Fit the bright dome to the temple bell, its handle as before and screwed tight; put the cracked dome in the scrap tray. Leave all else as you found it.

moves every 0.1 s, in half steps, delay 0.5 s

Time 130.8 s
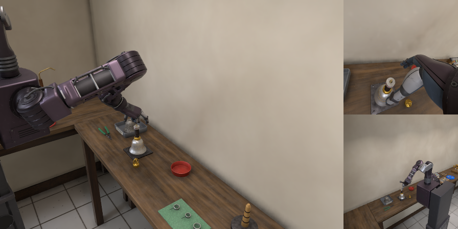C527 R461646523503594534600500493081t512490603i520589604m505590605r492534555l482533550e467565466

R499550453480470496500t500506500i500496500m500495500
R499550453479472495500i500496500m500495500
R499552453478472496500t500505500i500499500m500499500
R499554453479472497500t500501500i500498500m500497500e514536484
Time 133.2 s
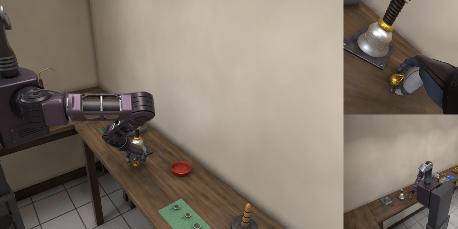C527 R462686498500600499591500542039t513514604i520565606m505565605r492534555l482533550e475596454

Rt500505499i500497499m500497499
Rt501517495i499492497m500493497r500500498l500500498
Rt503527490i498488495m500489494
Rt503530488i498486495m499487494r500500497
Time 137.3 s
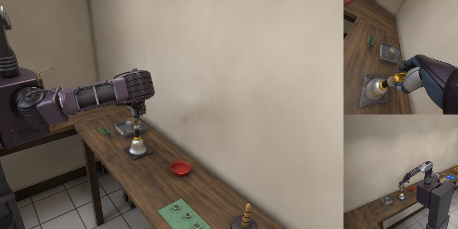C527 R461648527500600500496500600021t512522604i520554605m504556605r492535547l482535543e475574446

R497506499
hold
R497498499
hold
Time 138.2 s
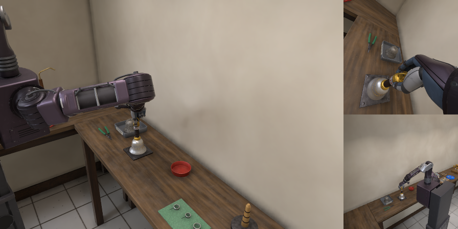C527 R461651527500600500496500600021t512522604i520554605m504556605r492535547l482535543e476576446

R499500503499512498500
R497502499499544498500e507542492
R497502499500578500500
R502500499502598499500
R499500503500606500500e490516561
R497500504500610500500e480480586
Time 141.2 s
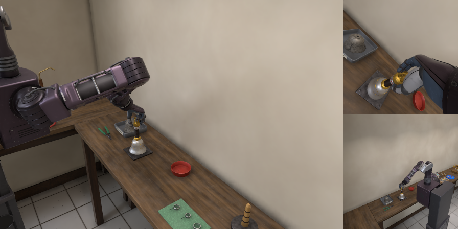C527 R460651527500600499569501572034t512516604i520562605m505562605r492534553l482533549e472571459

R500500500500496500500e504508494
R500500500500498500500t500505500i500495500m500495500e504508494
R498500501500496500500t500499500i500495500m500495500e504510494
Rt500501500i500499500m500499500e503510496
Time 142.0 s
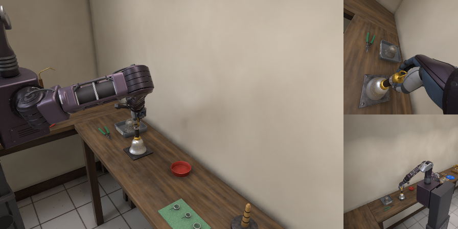C527 R461651527500600500498500600025t513520605i520558605m505558605r492534555l482533550e474571449

R501498502502596499500t504527489i498485495m500486494r500500498l501500498
R497498504502606499500r500500498l500500498e490514561
R497498504502612499500r500500498l500500498e478484587
R496498502499614498500e463452606
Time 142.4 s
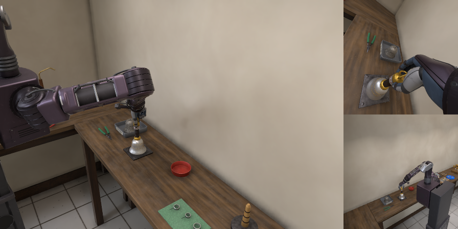C527 R461652527500600500501500600022t512522604i520556605m505556605r492534554l482533549e475574447

R498498501499614498500r500500498l500500498e445436614
R498498501499612498500e429432614
R498498501499612498500e421440602
R500498500497614499500t505527489r500501499l500501499e421458588
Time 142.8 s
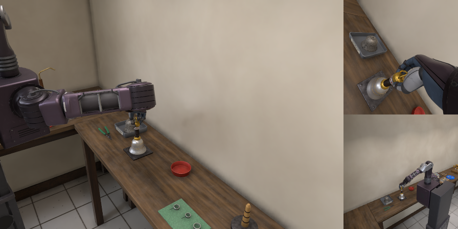C527 R461652527499600500563501578021t512523604i521556605m506556605r492534551l483533547e476583452

R500496500497614499500e426476575
R498496501499606498500t504523492i498489497m499489496e435488562
R498496501502570499500t501509498i499496499m499496499e459496538
R498496501502524499500t499499500i500501500m500501500r500499501l500499500
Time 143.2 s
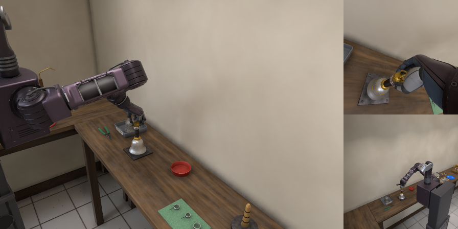C527 R461652527499600501600501506021t512523604i521556605m506556605r492534549l482533544e465572475

R499498498500466500500t500497500i500503500m501503500
R499498498500416500500t500496500i500504500m501504500e514472475
R497498499500394500500t500495500i500504500m500505500r500500502l500500502e529472459
R497498499500392500500t500496500i499503500m499503500l500500503e547488445
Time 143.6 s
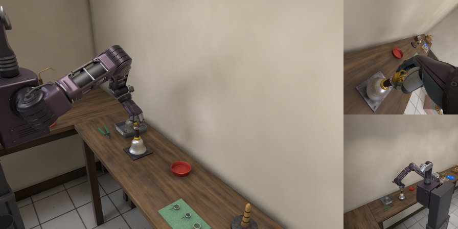C527 R461652527500600500571500430021t512523604i521556605m506556605r492535548l482534544e450566491

R497500499500390500500t500498500r499501504l500501504e568510426
R497500499500392500500t501500500r500500503l501500504e565514420
R498500501500390500500r500500503e569528405
R496498502500392500500e575552386
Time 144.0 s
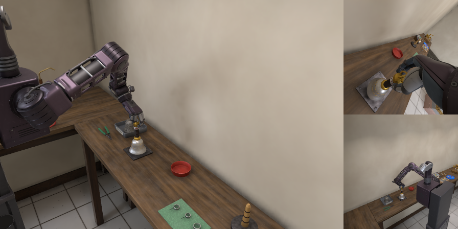C527 R461651527500600500583500444028t512519604i521559605m506559605r492534549l482533544e449563490

R497500499503390501500r500500502l500500501e567568379
R502500499503392501500e547560389
R502500499500396500500e524528423
R497502499500398500500
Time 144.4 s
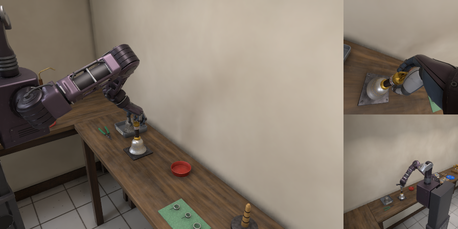C527 R461652527500600500597500523034t512516604i520562605m505562605r492534553l482533548e461563476

R499498503502428499500
R503496505503468501500t500502500i500498500m500498500
R501498502t500510500i500496500m500495500e499498498
R499500498500498500500i500496500e504510494
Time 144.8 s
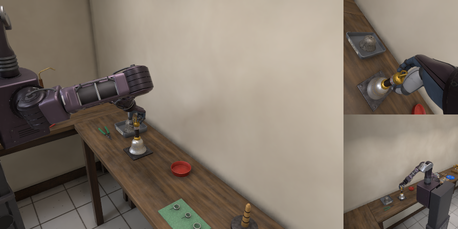C527 R461651527500600500550501587034t513516604i520562605m505562605r492534555l482533550e474574453

R497500499t500499500i500496500m500495500e503508496
Rt500501500i500499500m500499500
Rt501514497i499495499m500495498r500500499l500500499
Rt502526491i499491497m500491496r500500497l500500498
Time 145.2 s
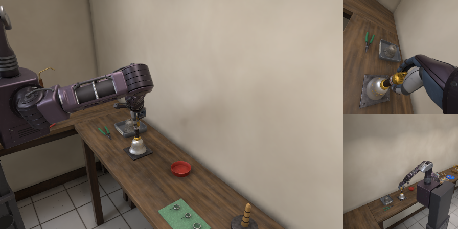C527 R461651527500600500500500600033t513516604i520562605m505562605r492534555l482533550e474570450

Rt503530488i498486496m500487495
Rt503527489r500500498l501500498
R496500500500520500500t502527489i498485495m499485494r500500498l501501498e509530487
R496502500498560501500t502524491i499486496m499487495r500500498
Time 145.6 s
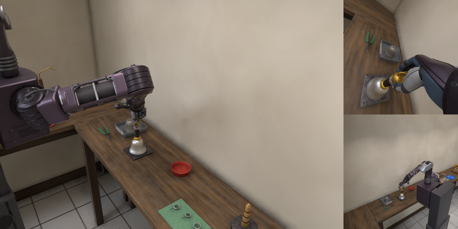C527 R461651527500600500499500600026t513519605i520558605m505558605r492534555l482533550e474571449

R500500500499592498500t502520493i499489497m499489496r500500498l500500498
R501498502501608497500t503524491i498488497m499487495r500500498l500500498
R497500504502610499500t504526489i497487496m499486495r500500498e486508570
R496500502500610500500t505528488i498486495m500485494r500500498l500500498e470470596
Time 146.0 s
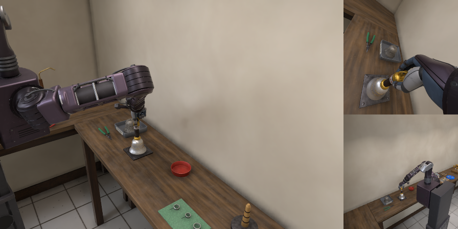C527 R461651527500600500499500600021t514524604i520558605m506558605r492534553l482533548e474571449

R498500501499610498500r499501498l500501498e451444612
R498500501499610498500e434436614
R497498499497612499500e420438609
R499498498497612499500e418450595
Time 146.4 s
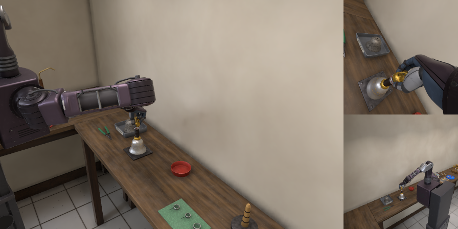C527 R461651527500600500555500583021t512524604i521557605m505558605r492534550l482533545e476581451

R500498500499612498500r500501499l500501500e428476579
R500498500499610498500e440498563
R498498501500594500500t504518494i498492498m500491497e451504549
R498498501500554500500t501503500i500499500m500498500r500499500l500499500
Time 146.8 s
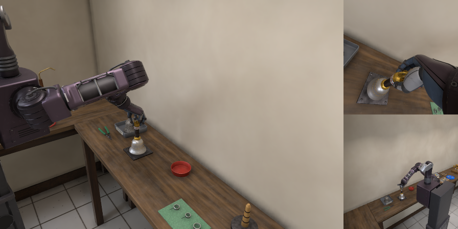C527 R461652527499600501599501517021t511524604i521556605m505557605r492534548l482534543e466572473

R498498501500500500500t500498500i500502500m500502500r500499501
R499498498500444500500t500497500i500504500m500504500
R499498498499406498500t500494500i500506500m500505500r500500501l501500501e514466470
R496498497499392498500t501494500i499504500m500504500r500500503l500500501e535476454
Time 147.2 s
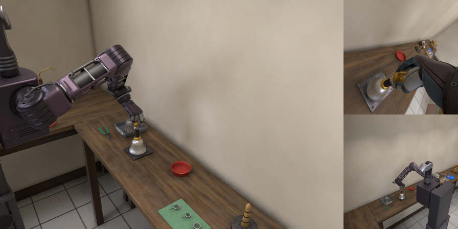C527 R461652527500600500579500439021t511524604i521556605m505557605r491535547l482535543e451566490

R497500499500388500500t501496500i499501500m500501500r500499503l501499504e561498434
R498500501501390502500t501499500r500499505l500499503e569512423
R498500501501390502500t501501500r500500504e570518411
R497500499500390500500l500500501e573538396
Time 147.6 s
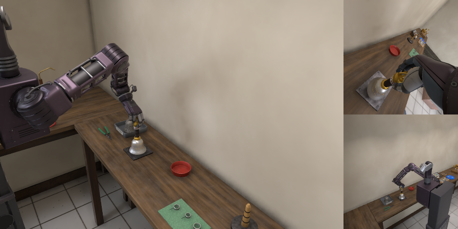C527 R461652527500600500576500434026t511520605i521558605m505560605r492534548l481534543e448564491

R497500499502392499500t500501500r500500502l500500501e572558384
R500500500503392501500i500501500l500500501e558568384
R502498499500392500500l500500501e538550401
R500500500500396500500l500500501
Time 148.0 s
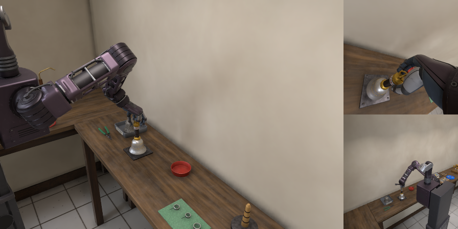C527 R461652527500600500599500510035t512515605i520562605m505563605r492533551l482533546e459563479

R498500501500408500500l501499502
R500498504503446501500
R502496504503480501500t500505500i500494500m500495500e497488499
R500500500500494500500i500490500
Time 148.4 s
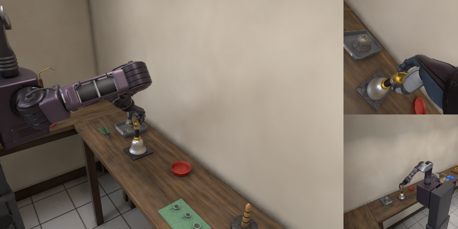C527 R461652527500600500560501580033t513516605i520562605m505562605r492533555l482533548e473573456

R500500500500496500500t500505500i499496500m500495500e504508494
Rt500502500i499498500m500495500e505514493
R497500499500498500500m500499500
R497498499500496500500t501513497i499493499m500495498r500501499l500501499e503506492
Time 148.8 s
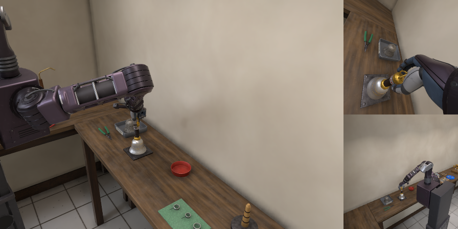C527 R461652527500600500502500600034t513516605i520562605m505562605r492533555l482533549e473570450

R497500499500504500500t502522493i499489497m499491496r500500497l500500498e505518488
R497502499498536501500i499489497e513552480
R497500499497570499500t502521493i498488496m500490496l501500498
R500500500501592497500t503522493i498487496m500489496r500500498l501501498
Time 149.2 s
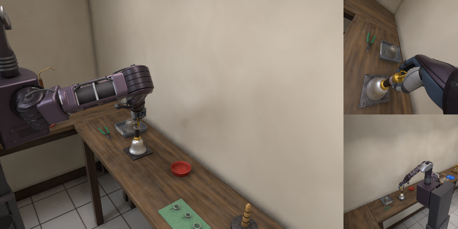C527 R461652527500600500498500600025t513520605i520557605m505557606r492533555l482532550e474572449

R499500503502604499500t503524491i498486495m500487495r500500498
R497500504502610499500t504527489i498485495m499486494r500500498l500500498e486504574
R496500502500610500500t504529488i497485495r500500498l500500498e467464604
R496500502499612498500r500500498e452440614
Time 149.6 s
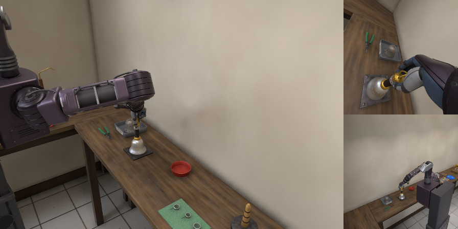C527 R461652527499600499507501600021t512522604i520556605m505556605r492533553l482533548e476577446

R498498501499612498500r500501498l500501498e436434613
R499498498497614499500e424436607
R499498498497612499500e423452592
R499498498499612498500e424468580
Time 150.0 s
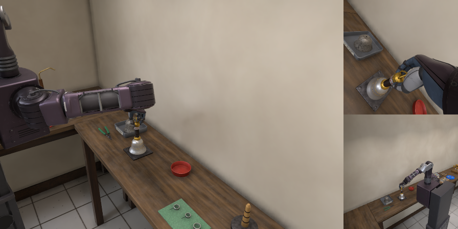C527 R461652527499600500572500569021t512522604i521555605m505556605r492533551l483533546e475583455

R498498501499612498500t504528489i498484495r499501499l500501500e429484569
R496498502500586500500t502515496i499492498m500493498r500501500e448496548
R496498502500544500500t501500500i499500500m500499500r500499500l500499500
R499498498500488500500t500498500i500502500m500502500r500499500l500499500
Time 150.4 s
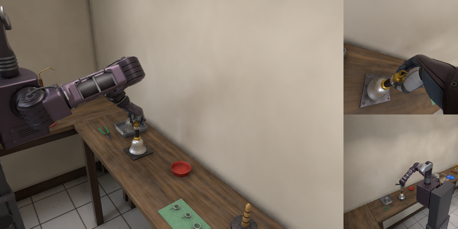C527 R461652527499600500600501493021t512523604i520555605m504556605r492534548l482534543e463570478

R498498496500434500500t500497500i500504500m500504500
R496498497500402500500t500495500i500506500m500506500r500500502l500500501e518468469
R496500497500390500500t500495500i500504500m501505500r500500503e542482450
R497500499500390500500t501497500m501502500r500499503l501499504e564506432
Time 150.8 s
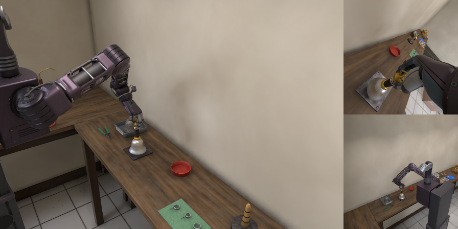C527 R461652527500600500567500425021t512522604i520556605m504556605r492535548l482535543e448566492

R498500501500390500500t501500500r500501504e570514420
R498500501501392502500r500501503e566520413
R496498502501392502500r500501503l500500501e571540395
R496498500500392500500l500500501e571562382
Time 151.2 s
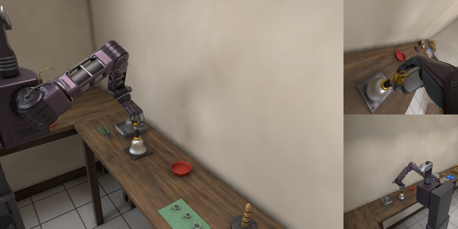C527 R461652527500600500589500455030t512518605i520560606m504560605r492534548l482534543e449562489

R500500500502392499500l500500501e556570385
R502500499502394499500r500500501l500500501e534544407
R502502499500396500500l500500502
R499500503501414502500
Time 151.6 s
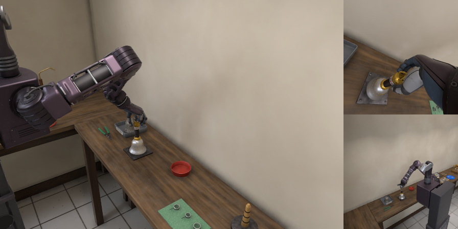C527 R461652527500600500594500535034t513516605i520562606m505563605r492534553l482533547e463564473

R500496504503452501500
R502496504502484499500t500505500i500494500m500495500e499494498
hold
R499500498500498500500t500505500i500494500m500495500
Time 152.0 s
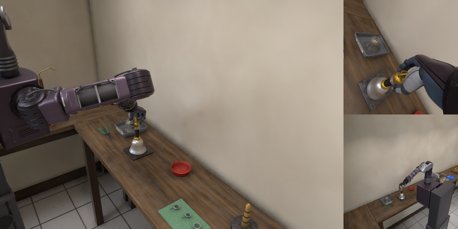C527 R461652527500600499539501592033t513516605i520562606m505562605r492534555l482533548e475575451

Rt500499500m500495500
Rt500503499i500497499m500498499
Rt501515496i499492498m500494498r500500499l500500499
Rt502527491i498488496m500490496r500500497l500500498
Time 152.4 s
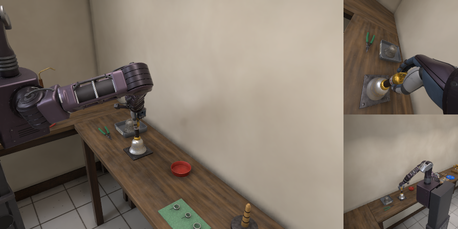C527 R461652527500600500499500600031t513517605i520560606m505561605r492534555l482533550e474570450

Rt503530489i498485495m499488495l501500498
R497498499500502500500l501501498e504512494
R496500500498532501500t503523493i498486496m499489496r500500498l501501498e513546478
R497500499498574501500t503520493i498488496m500491496r500500498l500500498
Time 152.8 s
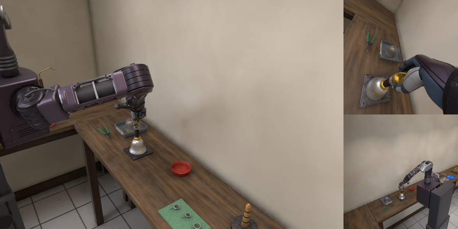C527 R461652527500600500498500600025t513519605i520556606m505556605r492534555l482533550e474570450

R500500500502600499500t504522493i498487496m500490496r500500498l500500498
R499500503501610497500t504525491i498486496m500489496r500500498l500500498e495528549
R497500504500612500500t504528489i498485495m500488495r500500498e479496584
R495500503500610500500t504529488i498484494m500487494r500500498l500500498e464462603
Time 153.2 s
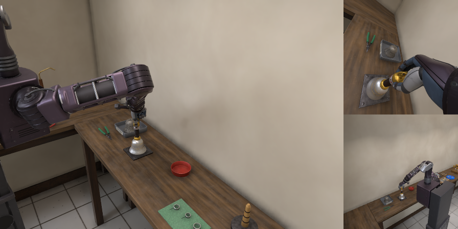C527 R461652527500600500499500600021t512522604i520556605m505556605r492534552l483533548e474571449

R496500500499612498500e445440614
R498500501499612498500t505529489r499501499l500501499e429436614
R498498501499610498500e420444605
R497498499497610499500e417456593
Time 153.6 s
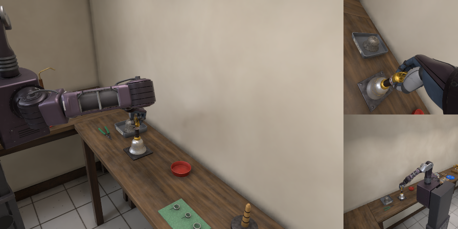C527 R461652527499600500560501580021t512522604i520556605m505556605r492534550l482534545e475581452

R500498500499612498500t507529488m499487495r500501499e430482575
R498498501499612498500t506528489i497485495m499488495e443502560
R498498501499584498500t503514496i498493498m500494498e458504541
R498498501500540500500t499500500i500501500m501500500r500499500
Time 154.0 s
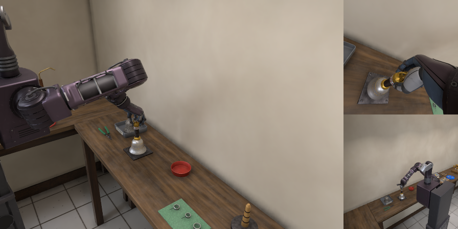C527 R461652527499600501599501510021t511522604i521555605m505556605r492534548l482534543e465571474

R498498501500482500500t499498500i500502500m501502500
R499498498500430500500t500496500i501504500m500504500e510476479
R497498499500398500500t500494500i500506500m500506500r500500501l500500501e521468465
R497498499500390500500t501496500i499504500m500506500r500499505l501498502e539480449
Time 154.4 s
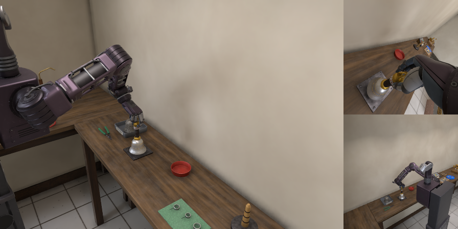C527 R461652527500600500575500434021t512522604i521555605m505555605r491536547l482535543e450566490

R497498499500390500500t501499500m500502500l500499504e564506430
R498500501502392499500l500499503e568514421
R498500501503392501500r500500502e567520411
R496500500500392500500r500500502l500500501e573542395
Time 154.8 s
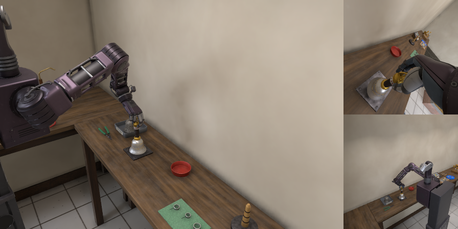C527 R461652527500600500579500439027t511519604i521558605m505558605r492535547l482535543e449564491

R497500499500390500500l500500501e569562383
R502498499502392499500r500500502l500500501e556568380
R502500499502394499500l500500501e531540411
R500502500500396500500l501500501
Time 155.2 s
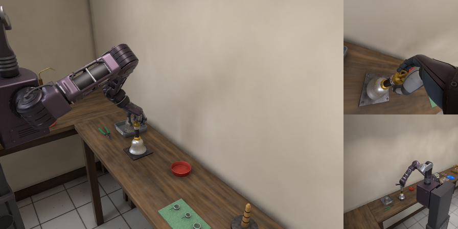C527 R461652527500600500599500517034t512516604i520562605m505563605r492534552l482533547e460563477

R499500503501418502500l501500501
R501496506503458501500l500500501e493474504
Rt500505500i500495500m500495500l500500501
R502500499500498500500e503508496
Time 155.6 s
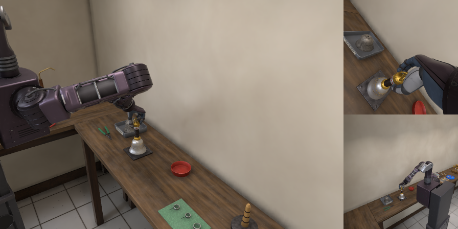C527 R461652527500600499555501584034t512516604i520562605m505562605r492534554l482533548e474574454

R499500498500498500500t500505500i500495500m500495500e504508494
R497500499500496500500t500499500i500495500m500495500e504508494
R498498501500496500500t500501500i499499500m500499500e503510496
R498500501500496500500t501512497i499495498m500496498r500500499l500500499e502506495
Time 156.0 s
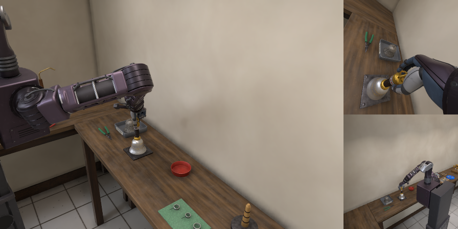C527 R461652527500600500500500600034t512516604i520562605m505562605r492534555l482533549e474570450

R495502498498512501500t502524493i498491497m500492497r500500498l500500498e507526487
R495500498498548501500t503530488i498486495m499487494r500500497l501500498e513556478
R498500501500576500500t503528489l501500498
R501498502501594497500i498485495m499486494r500500498l501501498
